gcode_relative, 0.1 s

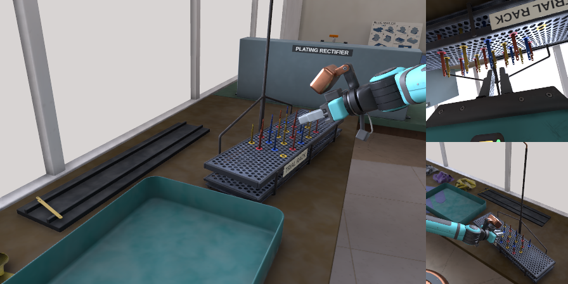R 629 -189 142, 85 13 -51, -15 99 0, 13. Base. Camera 189 600 438, 65 -65 -39, -70 -72 2

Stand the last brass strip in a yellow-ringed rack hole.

G91 G1 X9.0 Y23.9 Z5.3 A0.2 B1.2 C0.9 S13.1
